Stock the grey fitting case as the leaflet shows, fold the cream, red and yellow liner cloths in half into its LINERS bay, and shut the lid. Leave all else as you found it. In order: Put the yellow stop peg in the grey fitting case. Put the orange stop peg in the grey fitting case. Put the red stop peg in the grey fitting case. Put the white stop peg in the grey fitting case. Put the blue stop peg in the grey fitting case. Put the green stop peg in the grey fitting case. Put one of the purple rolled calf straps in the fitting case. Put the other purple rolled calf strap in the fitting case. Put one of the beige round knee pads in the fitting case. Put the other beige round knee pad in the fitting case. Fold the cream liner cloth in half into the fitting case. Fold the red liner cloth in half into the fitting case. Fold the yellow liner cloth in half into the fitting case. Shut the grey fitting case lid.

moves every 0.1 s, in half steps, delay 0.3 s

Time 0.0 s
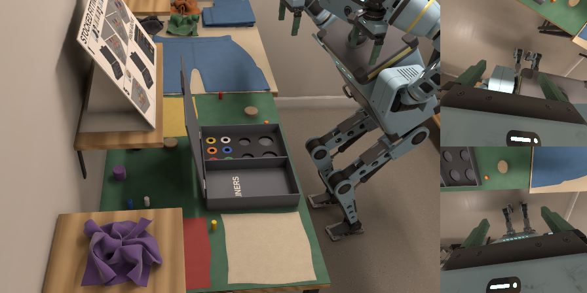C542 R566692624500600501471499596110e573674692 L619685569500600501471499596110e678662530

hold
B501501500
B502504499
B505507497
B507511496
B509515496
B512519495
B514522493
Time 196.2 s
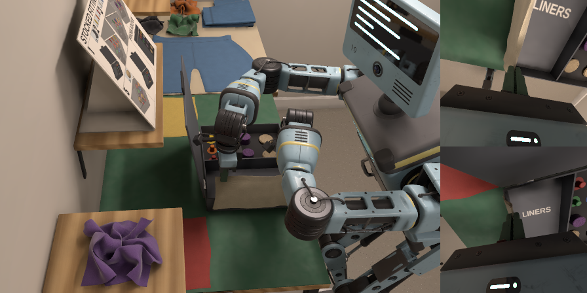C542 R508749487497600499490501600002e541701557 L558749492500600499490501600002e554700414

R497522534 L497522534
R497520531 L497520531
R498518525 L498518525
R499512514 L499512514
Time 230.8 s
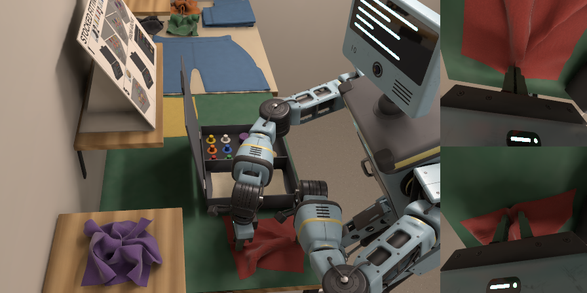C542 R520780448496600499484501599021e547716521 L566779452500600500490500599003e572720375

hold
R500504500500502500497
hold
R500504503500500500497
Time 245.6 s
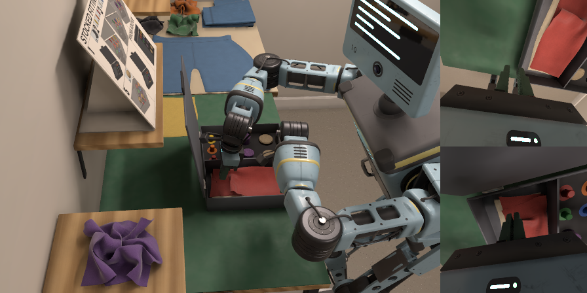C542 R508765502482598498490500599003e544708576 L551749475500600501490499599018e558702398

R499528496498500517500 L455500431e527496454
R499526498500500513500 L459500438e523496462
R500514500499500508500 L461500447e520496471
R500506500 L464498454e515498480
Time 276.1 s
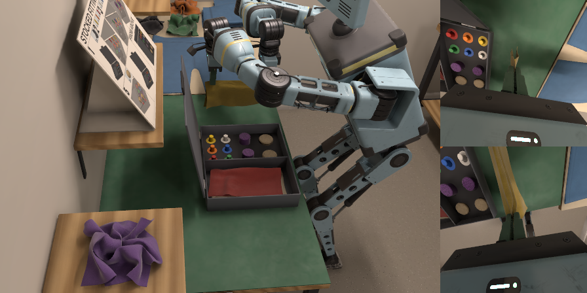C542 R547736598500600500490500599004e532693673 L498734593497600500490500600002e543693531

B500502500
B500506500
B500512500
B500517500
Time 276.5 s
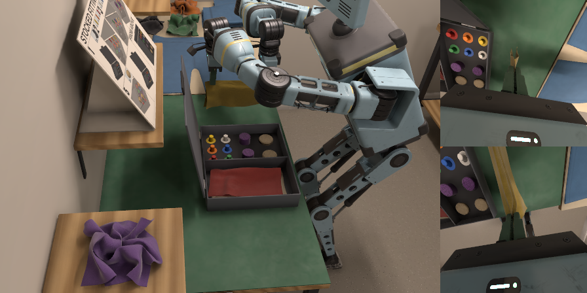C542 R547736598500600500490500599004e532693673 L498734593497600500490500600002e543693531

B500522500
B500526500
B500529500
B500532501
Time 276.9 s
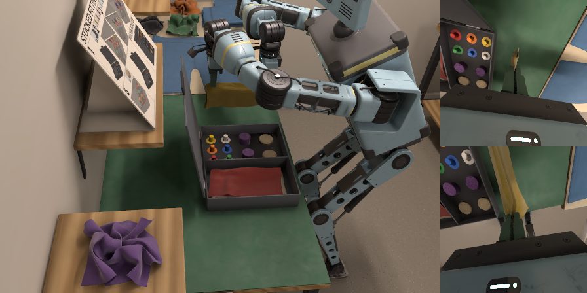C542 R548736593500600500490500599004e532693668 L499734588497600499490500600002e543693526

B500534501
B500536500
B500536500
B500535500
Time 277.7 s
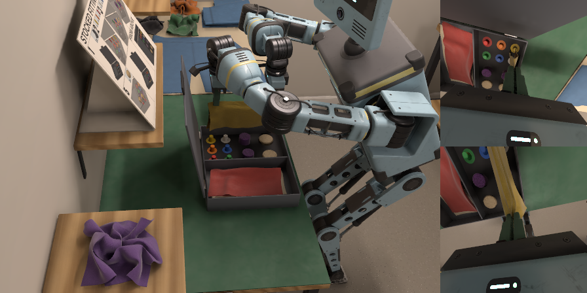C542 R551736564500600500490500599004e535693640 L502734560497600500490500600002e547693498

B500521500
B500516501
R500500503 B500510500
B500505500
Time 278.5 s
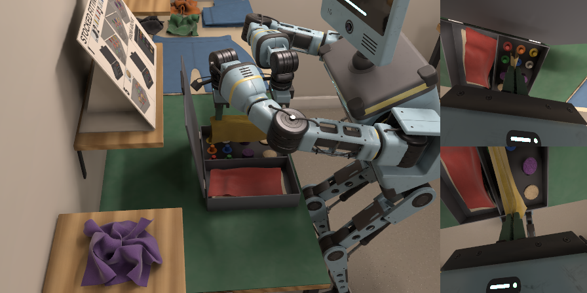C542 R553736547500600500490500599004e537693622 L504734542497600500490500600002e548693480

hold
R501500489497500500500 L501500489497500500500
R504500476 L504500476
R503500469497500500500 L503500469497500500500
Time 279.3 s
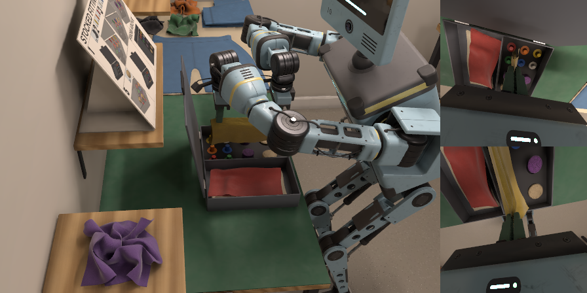C542 R553736543500600498490502599004e536693618 L504734538497600498490502599002e548693476

R505500465494500499500 L503500463494500499500
R503500463494500499500 L502500462494500499500
R504500461494500499500 L502500462494500499500e507482471
R504500461494500499500 L504500461494500499500e508472470
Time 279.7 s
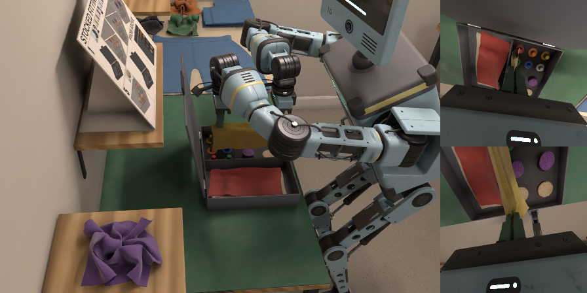C542 R554736536501600494490506599004e535694613 L505734531497600493490506599002e549693472

R505500459493500498500 L504500458494500499500e507480471
R504500455492500499500 L504500455492498499500
R504500452492500499500 L503500453492498499500
R506500451492500499500 L504500452492500499500e511484470
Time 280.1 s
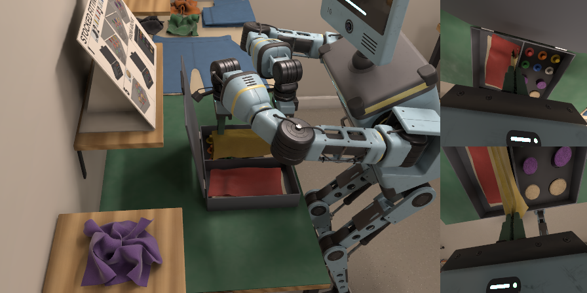C542 R554736527501600490490510599004e535695607 L506734522498599489490510599002e550690465

R506502451492500499500 L505500449492500499500e514476467
R505502449492500499500 L505500446492500499500e513482468
R505500446492500499500 L504502445492500499500
R505498444492500499500 L505500444492500499500e515492464
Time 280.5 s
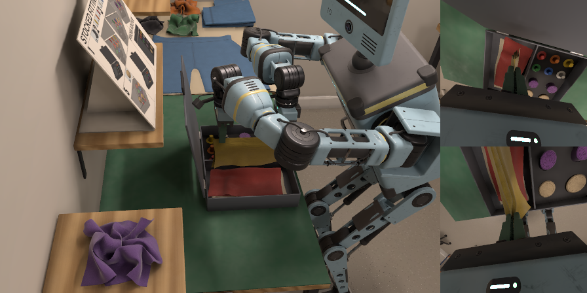C542 R556736517502599484490516598004e535696599 L507734512498599483489516598002e552688459

R505500441492500499500 L505500441492500499500e517478467
R507502440490500501500 L506500438490500501500e518474469
R506504438489500499500 L506502438489500499500
R507504440489500499500 L506504438490500498500
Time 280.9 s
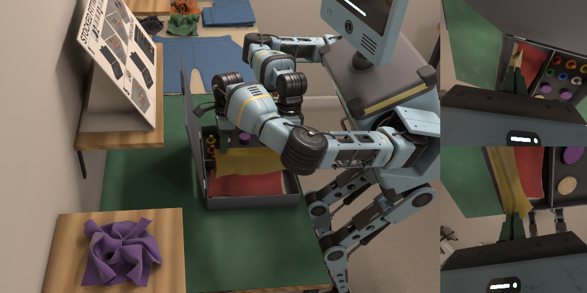C542 R557736505502598478491522597004e536697591 L508734500499597477489522597002e555685451

R505504441489500499500 L505504441490498498500
R505504444490500501500 L505504444490498501500
R505508449492500499500 L505506449490500501500e516486479
R505516456492500499500 L504518455492500499500e516480484
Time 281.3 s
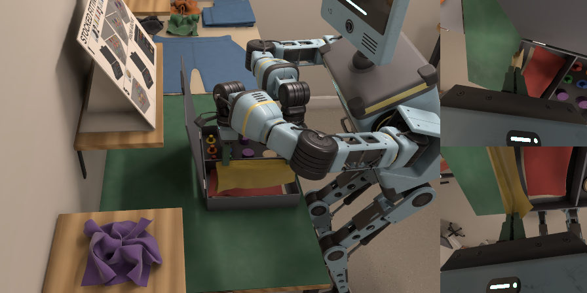C542 R558737492503596471491529595004e538698582 L509735486500596471490529595002e559682444

R503524463494500499500 L503528463494500499500
R502534475 L502536480
R502542490 L499542498502500499500
R497540513500500500500 L497538518503500500500
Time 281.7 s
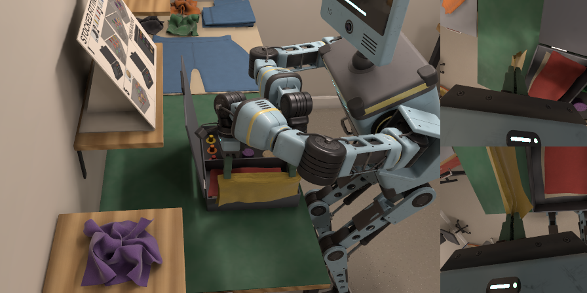C542 R559739480504594465491535593004e540700574 L510737475500593464489536593002e562680439

R496532532503500500500 L495530535506500501500
R496522539506500501500 L496520542506500501500
R498514541506498501500 L496514542506500501500
R496510539506498501500 L496510539504502502500
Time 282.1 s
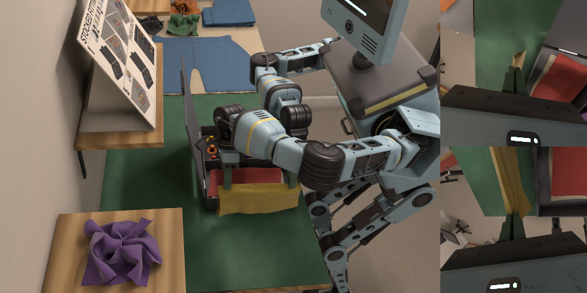C542 R560747478504593465491536593004e541705573 L510745474501593464489536593002e562684438

R496510539506500501500 L496510539504500502500e488502523
R498510535 L497512537504500502500e488502523
R498512533504500499500 L497512534506500501500e491502518
R497514528504500499500 L497514528
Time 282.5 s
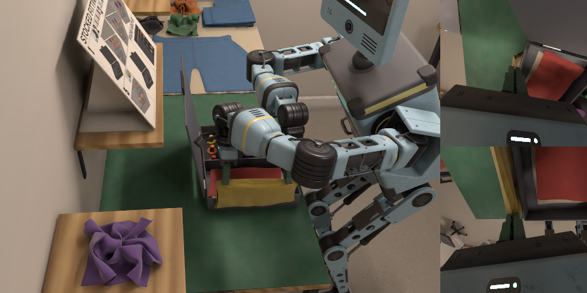C542 R558751487503595468490532594004e538706579 L510749483500595468489532594002e559687442

R496514527503500500500 L496516527503500500500
R496516527503500500500 L498518525503502500500
R498516525504500499500 L498516525503502500500
R499518524504500499500 L496516524504500502500
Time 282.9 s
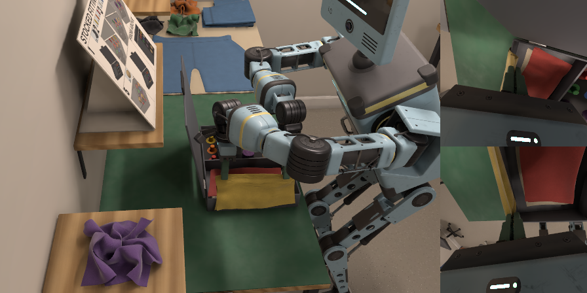C542 R558753494503596471490529595004e537707585 L509751490500596471489529595002e556687447

R500516521503500500500 L498516523
R499510511
L501502504502500499500
L500500500
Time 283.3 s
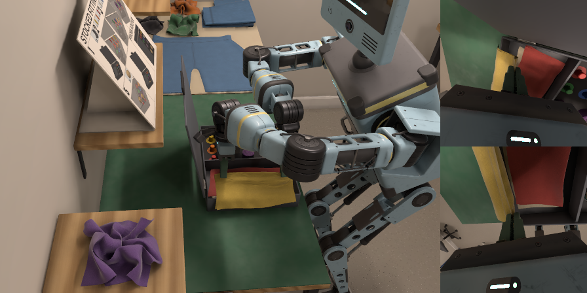C542 R557757500503596474490527596004e536708589 L508755496499596473489527596002e554690450

hold
hold
hold
hold
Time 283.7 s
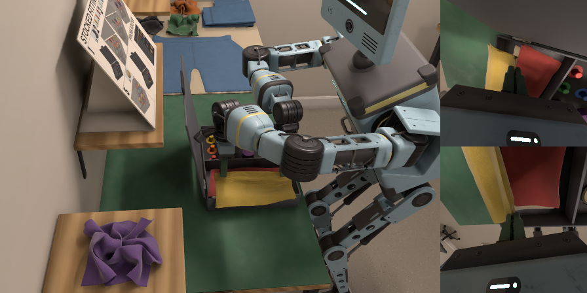C542 R557758501503597474490526596004e536709591 L508756497499597474489526596002e554691451

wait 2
R501500502
hold
R499502506 L498502504
R499508511 L497508513
R498512517 L497512518
R498514520501500502500 L498516523
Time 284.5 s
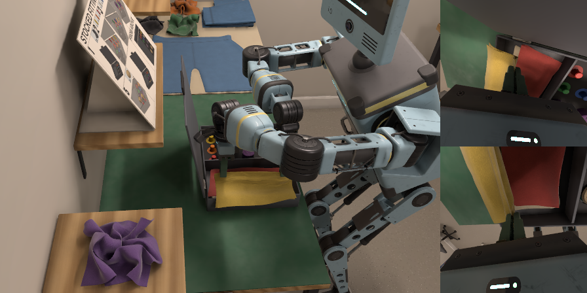C542 R557758501503597474490526596004e536709591 L508757497499597474489526596002e554691451

R498516523 L499518524501500502500
R498520525502500499500 L498522525
R498522525502500499500 L496522527
R498524525 L498524525
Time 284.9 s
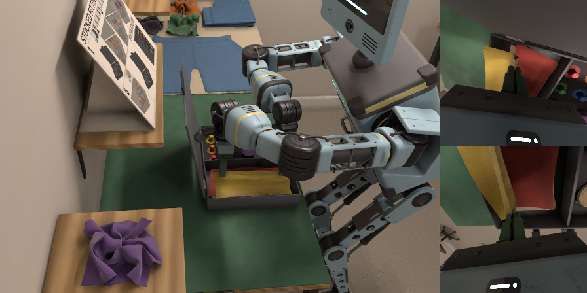C542 R557761505502597474490526596004e536710594 L508759501500597474489526596002e553693454

R500522521 L498524523
R500520518 L498522520503500500500
R499518514 L498518517
R497516513503500500500e499500508 L499516514e496504514
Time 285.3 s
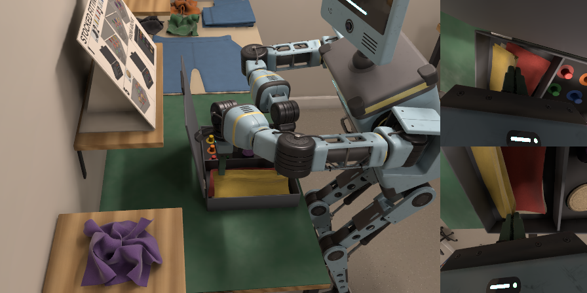C542 R556765510503597475490525596004e535712599 L507764507499597474489525596002e551696459

R499510508e498496504 L499512508
hold
hold
R500500500
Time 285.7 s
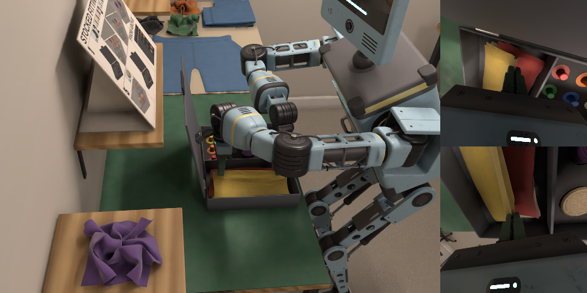C542 R556769514503597476490524597004e535714602 L507768510499597476489524596002e550698462

hold
hold
R500506503 L498506504
R501512507 L499514508
R499518511 L499520514
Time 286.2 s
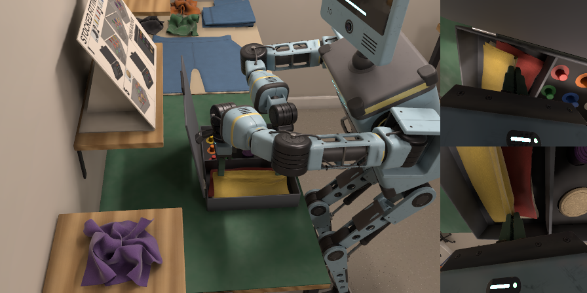C542 R556770514502597476490524597004e535714602 L507769511499597476489524596002e550698462

R497520513 L499522514
R499518511 L499520511
R501514507 L499518508
R501508504 L499510506
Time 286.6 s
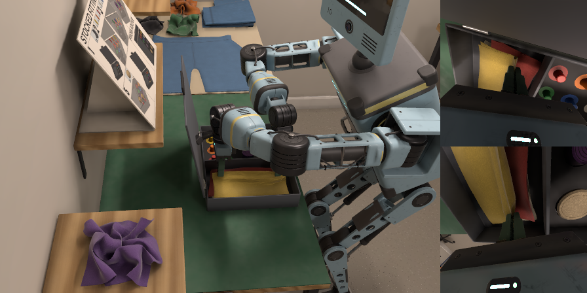C542 R556773516502597476490524597004e535715604 L507772513499597476489524596002e549700464

hold
hold
hold
R500502500500500500522 L499500498500500500524
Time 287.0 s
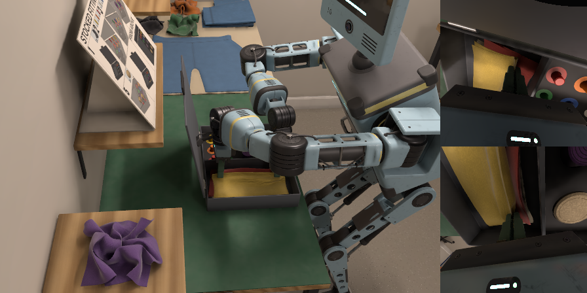C542 R556775517502597476490524597004e535717605 L506775515499597476489524596002e549702466

hold
hold
hold
hold
hold
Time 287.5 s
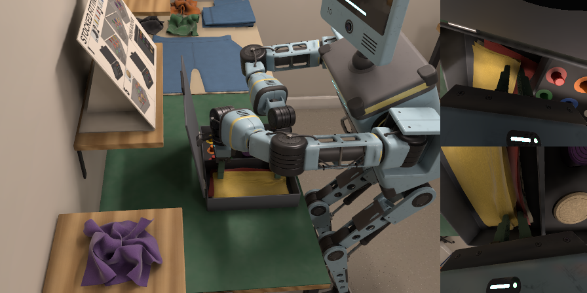C542 R556775517502597476490524597025e535717606 L506775514499597476489524596024e549703466

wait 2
R500488503 L499488506
R498476507 L499476508
R498466510503500500500 L499468508503500500500
R501460510 L499464508
R502456509506500501500 L501458504506500501500e504474489
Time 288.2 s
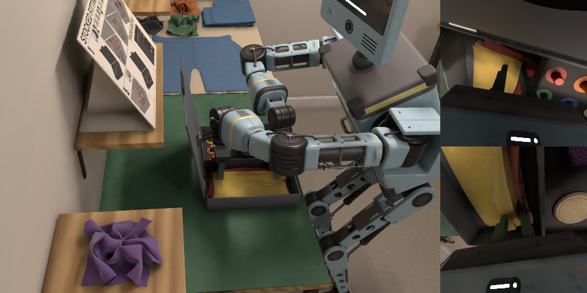C542 R556774517502597476490524597026e535716606 L506774515499597476489524596026e549702467

R501452510510500499500 L504456502510500499500e506470479
R502454509513500500500 L506458498511500501500
R504458507513500503500 L509462498513502503500
R504464505511500501500 L510468497511502501500
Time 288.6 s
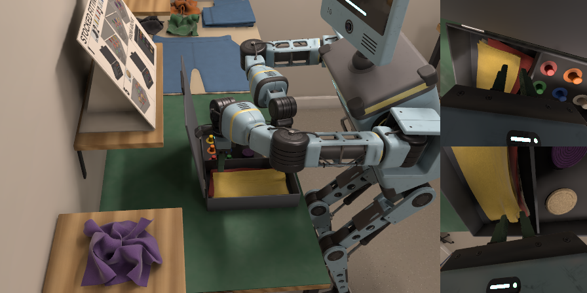C542 R555766520502598479490522597026e535711607 L506766517499598478489522597026e549698466

R504472502508500501500 L509474495510500499500
R503486503506500501500 L505486496
hold
R500500500
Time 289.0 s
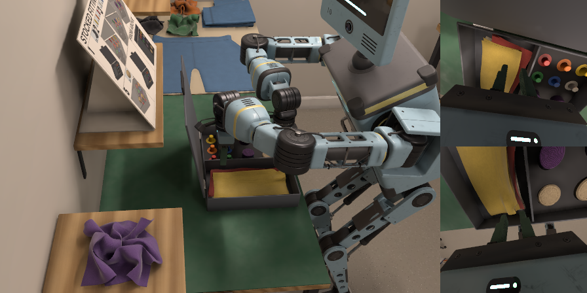C542 R556757521501599487490513599026e534704603 L508758516497599487490513599026e551694459

hold
hold
R500500500 L509492480503500500500
L518484459
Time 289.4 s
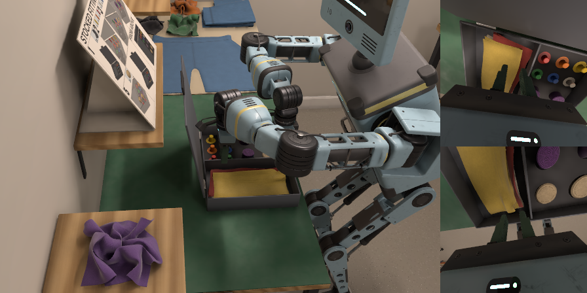C542 R556755522501599490490510599026e534702602 L509756516498599489489510599026e552693457

L520480446506500501500
L524480441506500501500
L527480433506500501500e538488424
L532480426507500499500e545490420
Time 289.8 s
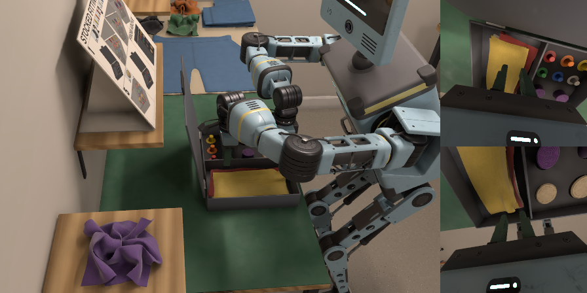C542 R556755522501599490490510599026e534702602 L511753510497600491490509599026e553692452

L536482418e554494418
L539484410503500497500e558496423
L541486409e565502422
L541486409502500499500e567500431
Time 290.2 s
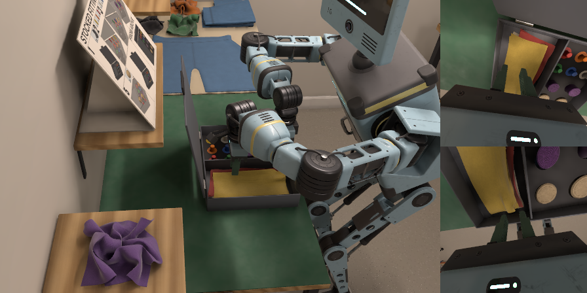C542 R556755522501599490490510599026e535702602 L518749494497600496490503599026e562690436

L539488413502500496500
L537490420
L533494428500500497500
L529494434502500499500
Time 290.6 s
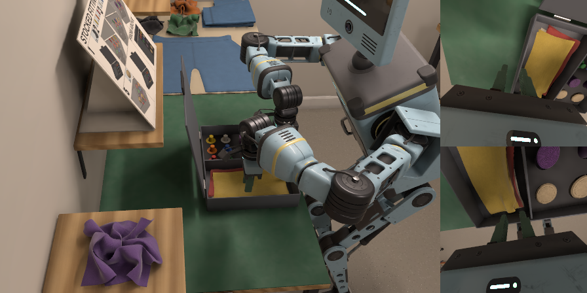C542 R556754522501599490490510599026e534702602 L527746474498600498490501599026e576690419

L525498443
L523500452500500497500
L514500473
hold
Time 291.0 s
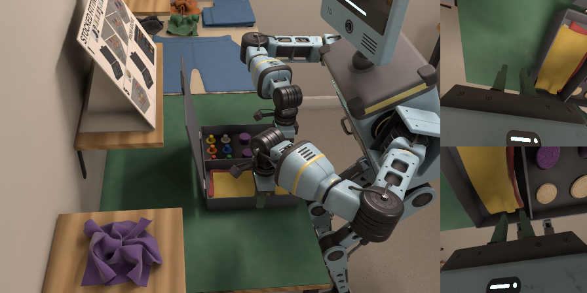C542 R556755522501599490490510599026e534702602 L534744459499600500490500599026e590692408

hold
hold
hold
R497508500502500499481
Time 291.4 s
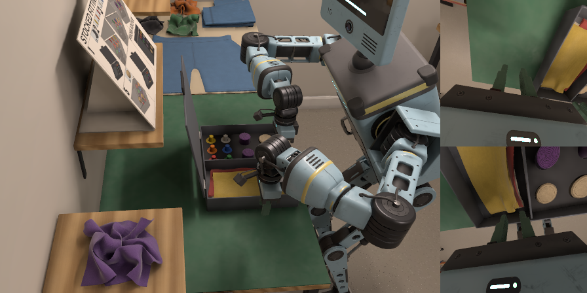C542 R556755522501599490490510599026e535702602 L536744454500600500490500599026e595694405

R493516498503500500500
R493520498504500502500
R493522498504500502500
R492526499506500501500
R492528499506500501500
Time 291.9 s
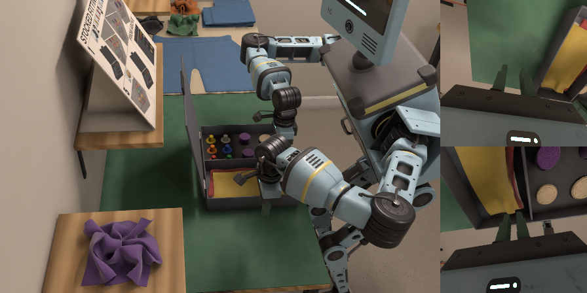C542 R556756521501600491490509599006e535703601 L536744454500600500490500599026e595694405

R492532499506500501500
R494534499506500501500
R496534501506500501500
R497532503506500501500
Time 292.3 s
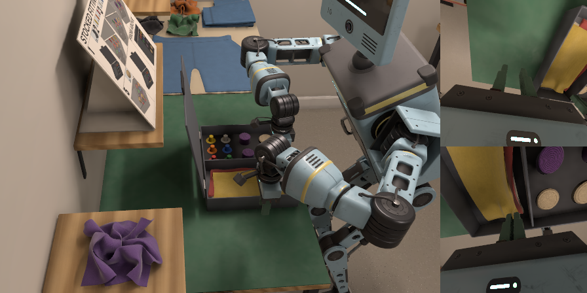C542 R554762521500600495490505599004e535705599 L536744454500600500490500599026e595694405

R499532506
R498530507
R499526508
R499522508
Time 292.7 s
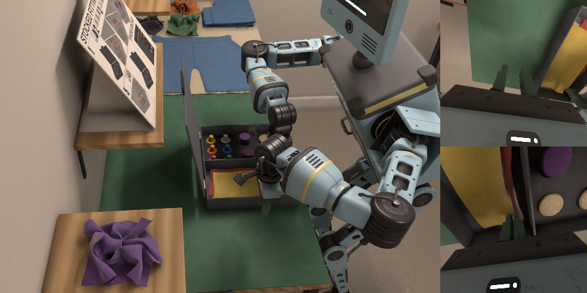C542 R553769521500600499490501599004e535708597 L536744454500600500490500599026e595694405

R499520508
R499518506500500500497e500500503
R500510503e500498500
R498502501500500500506
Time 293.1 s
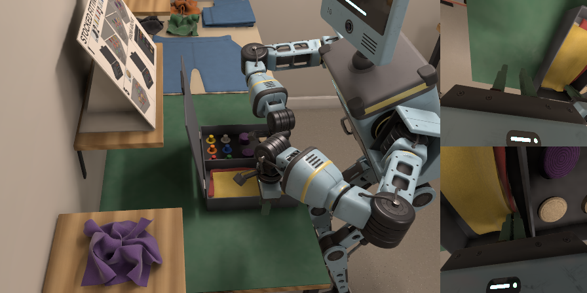C542 R553775523500600500490500599004e535712598 L536744454500600500490500599026e595694405

hold
R500502500
hold
hold
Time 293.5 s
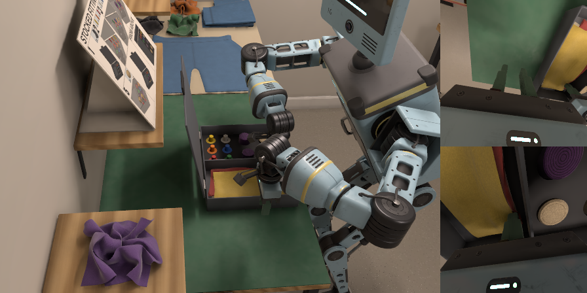C542 R553777524500600500490500599000e535712599 L536744454500600500490500599026e595694405

hold
R499488498
R496474498
R495466497
R489462496
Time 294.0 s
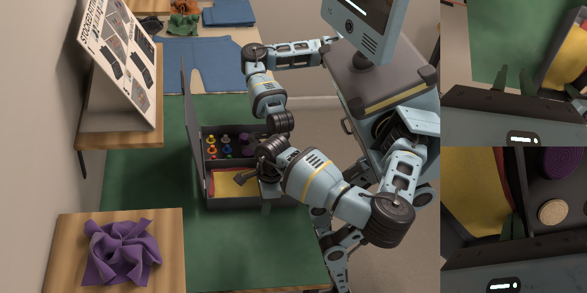C542 R553777524500600500490500599002e535712599 L536744454500600500490500599026e595694405

R478460492
R464462488
R456474487
R453488490
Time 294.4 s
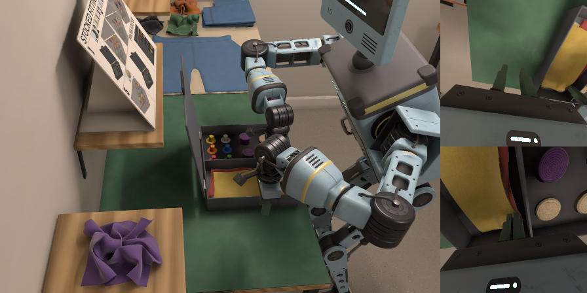C542 R551769523500600500490500599002e535708599 L536744454500600500490500599026e595694405

R455500493
R459504495
R462508495
R468508496501500502500
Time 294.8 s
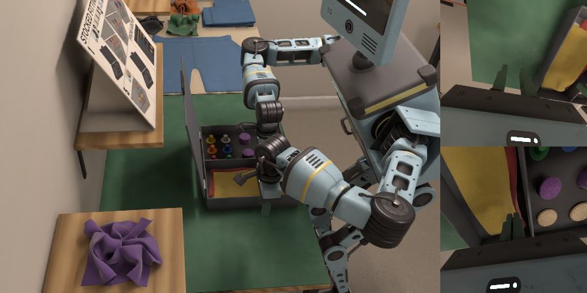C542 R541765520500600500490500599002e535705598 L536744454500600500490500599026e595694405

R482506497
hold
hold
hold
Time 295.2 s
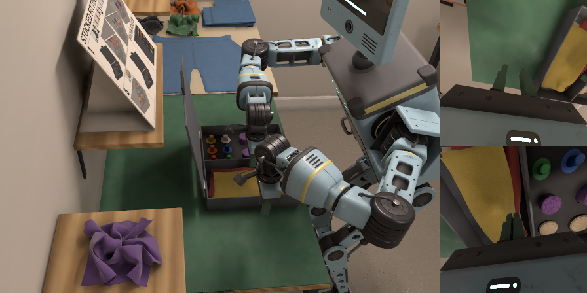C542 R534766519500600500490500599002e535706597 L536744454500600500490500599026e595694405

R501506502
R505514503
R507520505
R505522506
R502524509
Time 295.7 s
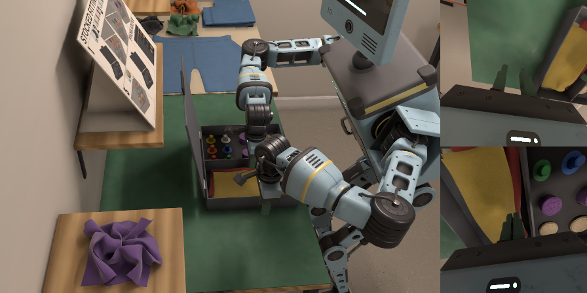C542 R534767519500600500490500599002e535706597 L536744454500600500490500599026e595694405

R499526508
R499526508
R499524508
R499520506
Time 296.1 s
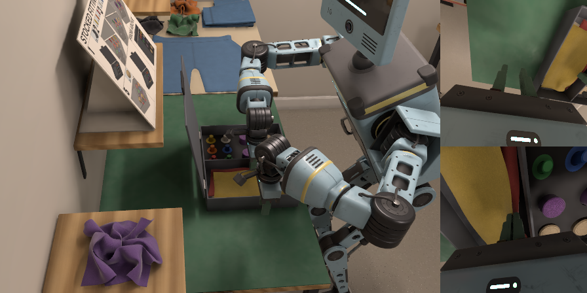C542 R535772521500600500490500599002e535709598 L536744454500600500490500599026e595694405

R500516503
R498512501
R497512503
hold
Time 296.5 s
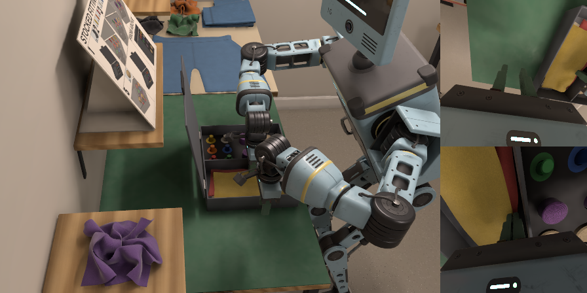C542 R534776522500600500490500599002e535712599 L536744454500600500490500599026e595694405

hold
hold
hold
R502484499
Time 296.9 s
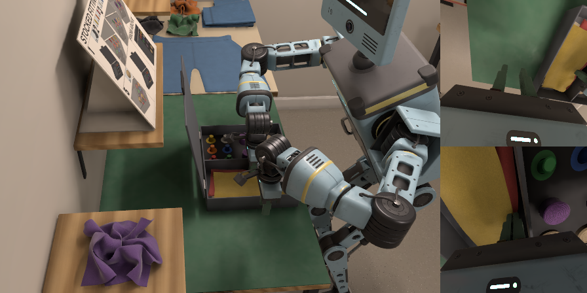C542 R535778522500600500490500600002e535712599 L537744454500600500490500599026e595694405

R500468497
R499452496
R503444495500500503500
R505442496499500506500
